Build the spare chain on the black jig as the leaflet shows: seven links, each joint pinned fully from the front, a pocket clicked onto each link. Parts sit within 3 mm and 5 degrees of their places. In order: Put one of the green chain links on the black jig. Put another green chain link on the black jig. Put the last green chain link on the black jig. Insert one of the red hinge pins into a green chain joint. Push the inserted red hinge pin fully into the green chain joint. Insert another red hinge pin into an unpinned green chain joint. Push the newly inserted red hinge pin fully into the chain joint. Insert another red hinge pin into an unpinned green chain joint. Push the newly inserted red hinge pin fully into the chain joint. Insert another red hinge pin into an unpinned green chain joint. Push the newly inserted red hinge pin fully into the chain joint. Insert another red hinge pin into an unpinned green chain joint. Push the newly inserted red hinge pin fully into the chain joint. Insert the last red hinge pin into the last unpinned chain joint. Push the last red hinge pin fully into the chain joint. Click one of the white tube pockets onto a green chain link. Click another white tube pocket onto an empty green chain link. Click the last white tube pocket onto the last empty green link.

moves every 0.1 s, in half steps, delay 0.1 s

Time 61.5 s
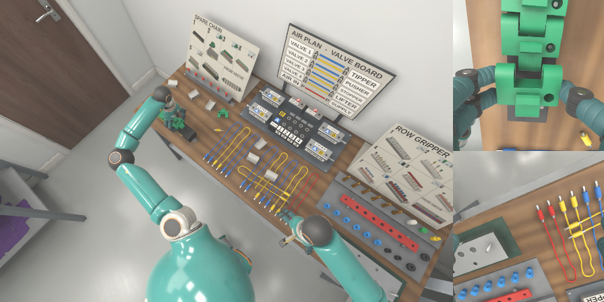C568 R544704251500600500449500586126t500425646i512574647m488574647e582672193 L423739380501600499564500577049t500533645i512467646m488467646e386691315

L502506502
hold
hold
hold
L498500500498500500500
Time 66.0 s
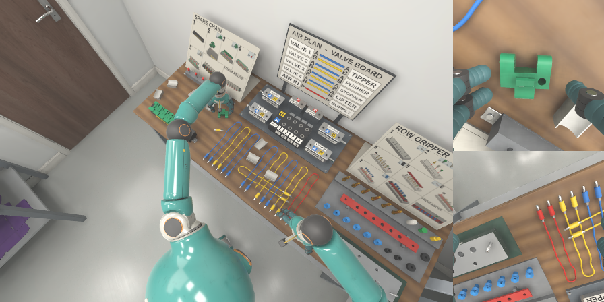C568 R544704251500600500449500586126t500425646i512574647m488574647e582672193 L478748402500600499400500506068t500544645i512458647m488458646e444678336

L503516503
L505532503502502500500
L504536501e513502499
L502532500e515500497
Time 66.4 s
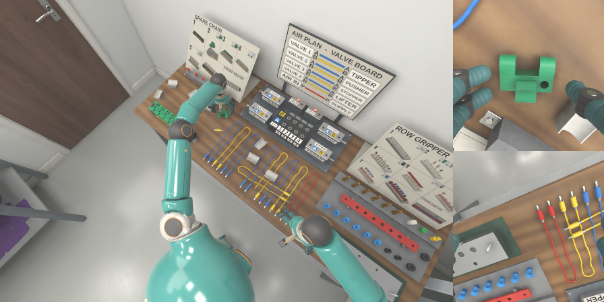C568 R544704251500600500449500586126t500425646i512574647m488574647e582672193 L478753402500600500400500507068t500544645i512458647m488458646e446679337

L500518500e510500500
hold
hold
hold
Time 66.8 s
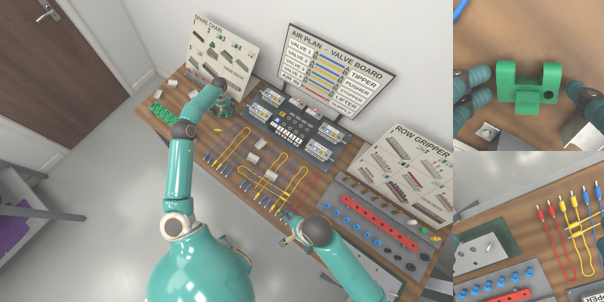C568 R544704251500600500449500586126t500425646i512574647m488574647e582672193 L478756402500600500400500507068t500544645i512458647m488458646e447679336

L500504500t500495500i500504500m500504500
L500506500i500505500m500505500
Lt500495500i500505500m500505500
Lt500495500i500505500m500505500
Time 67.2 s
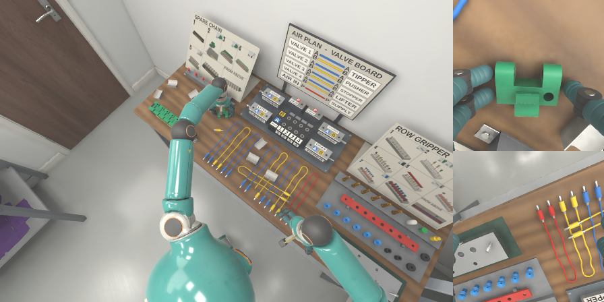C568 R544704251500600500449500586126t500425646i512574647m488574647e582672193 L478757402500600500400500507061t500540645i512461647m488461646e447680337

Lt500495500i500505500m500505500
Lt500495500i500505500m500505500
Lt500499500i500505500m500505500
Lt500495499
L498496500500502500500t500483497i500512498m500512498
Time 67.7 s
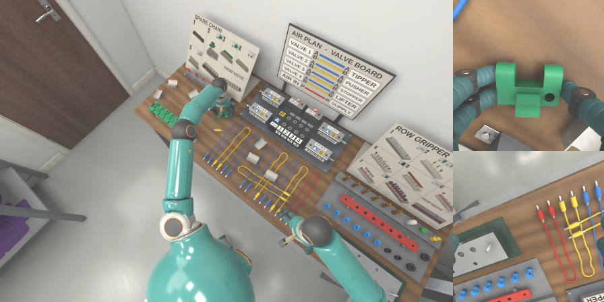C568 R544704251500600500449500586126t500425646i512574647m488574647e582672193 L478757402500600500400500507053t500536645i512466647m488466647e447680337

L491478496500512500500t500472492i500520495m500519495
L482458488500524500500t500470490i500522494m500522494
L466454478500546498500t500470489i500524493m500524493
L452464469498566498500t500470490
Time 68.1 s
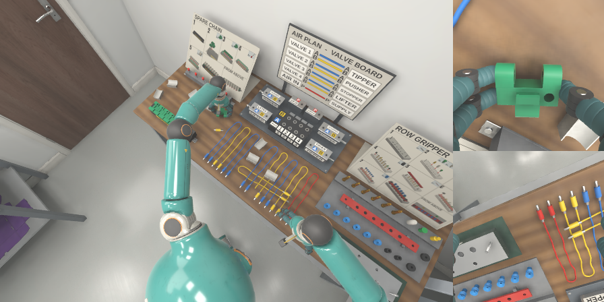C568 R544704251500600500449500586126t500425646i512574647m488574647e582672193 L475750400500600501402500521049t500533645i512467647m488466646e437676335

L446474465498572500500i500525493
L448480466500574500500
L448482468500574500500
L446482467500574500500
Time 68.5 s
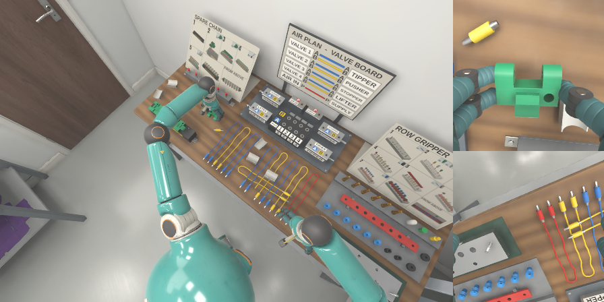C568 R544704251500600500449500586126t500425646i512574647m488574647e582672193 L463745393501600500428500569049t500533645i512467647m488467646e415684333

L444484467500574500500e436544482
L444484467500572500500
L446482467500572502500
L446482467500574500500
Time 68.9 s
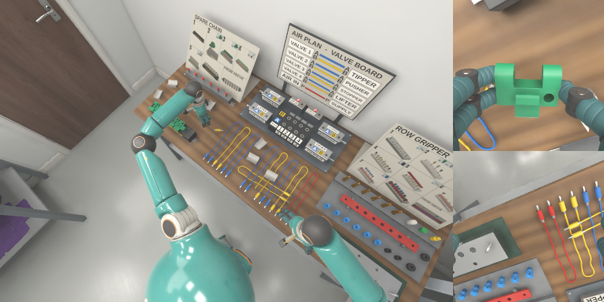C568 R544704251500600500449500586126t500425646i512574647m488574647e582672193 L453741387501600501469500595049t500533645i512467647m488467646e404692329

L446484467500574500500
L446486467500574500500e458502470
L446488467500572502500e453480461
L449492470500568500500e459488464
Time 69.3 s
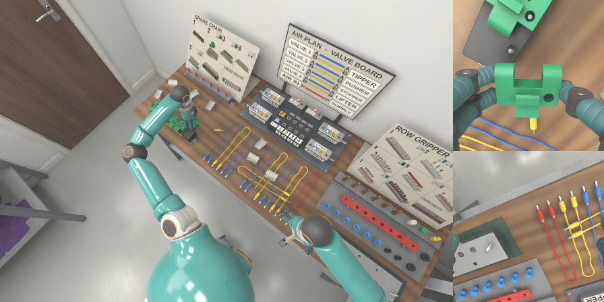C568 R544704251500600500449500586126t500425646i512574647m488574647e582672193 L439738379501600501532499595049t500533645i512467647m488467646e391696320

L462502477498554500500
L475514484498536500500
L487512493500518500500
hold
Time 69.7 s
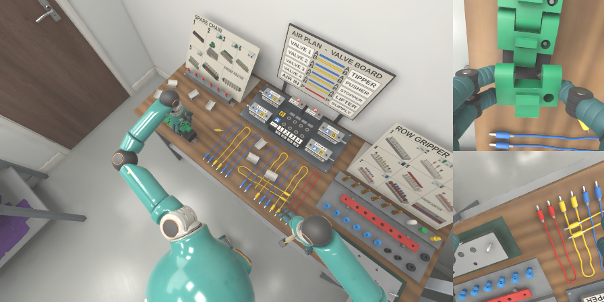C568 R544704251500600500449500586126t500425646i512574647m488574647e582672193 L432738374501600500562499579049t500533645i512467647m488467646e386697316

hold
hold
L498504500498502502500
L496508501496504501500
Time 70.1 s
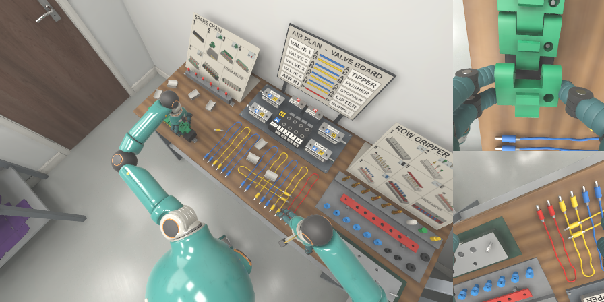C568 R544704251500600500449500586126t500425646i512574647m488574647e582672193 L431739374500600500564500577049t500533645i512467647m488467646e386697316

L498508502498504502500
L500508500
L500508500
L500512500
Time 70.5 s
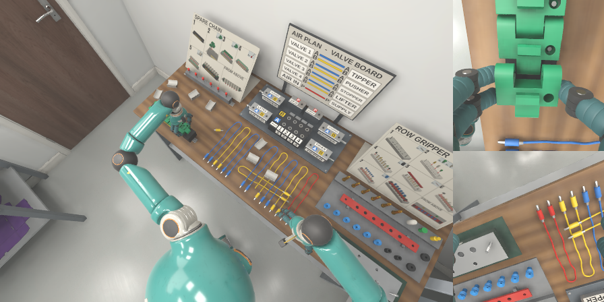C568 R544704251500600500449500586126t500425646i512574647m488574647e582672193 L431741374500600498566502576049t500533645i512467647m488467646e386697316

L500516500
L500516500
L500516500
L500514500
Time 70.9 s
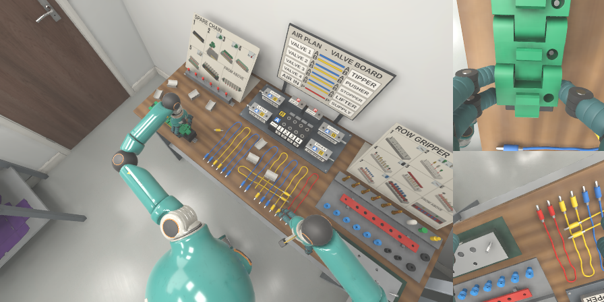C568 R544704251500600500449500586126t500425646i512574647m488574647e582672193 L431745374500600498565501576049t500533645i512467647m488467646e386698316

L500508500
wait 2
L500500500t500485497i500513498m500513498
Lt500501500i500501500m500501500
L500500500t500501500i500499500m500499500
Lt500502500i500497500m500497500
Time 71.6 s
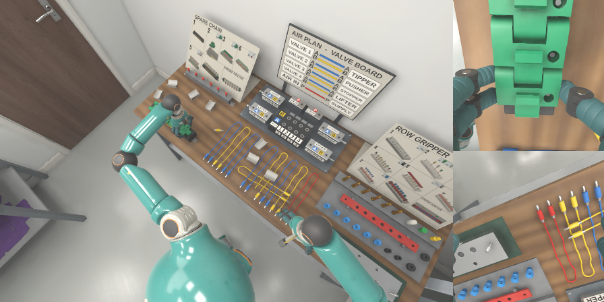C568 R544704251500600500449500586126t500425646i512574647m488574647e582672193 L431745374500600499565501576052t500535645i512466647m488466647e386698315

Lt500502500i500496500m500496500
L500496500500498500500t500507500i500492500m500492500
L502476502500492500500t500507500i500494500m500494500
L504458509502482498500
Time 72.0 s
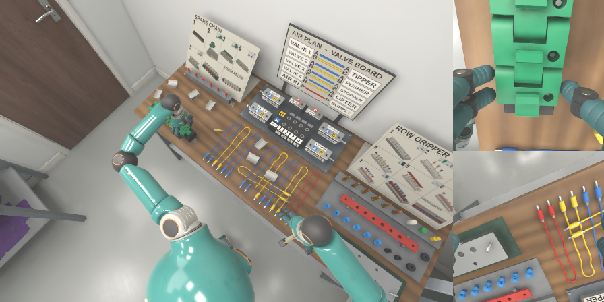C568 R544704251500600500449500586126t500425646i512574647m488574647e582672193 L431743374500600499563501577065t500541645i512459647m488459647e386698316

L508460520506460499500
L512472527509440498500
L513482532509432496500
L515486532510432494500
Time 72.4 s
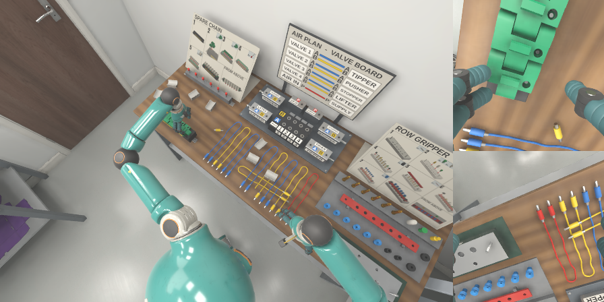C568 R544704251500600500449500586126t500425646i512574647m488574647e582672193 L433736380502600505528495596068t500543645i512458647m488458647e389696318

L515486532510432494500
L513486532508432492500
L513488532508430490500
L515488532508430490500
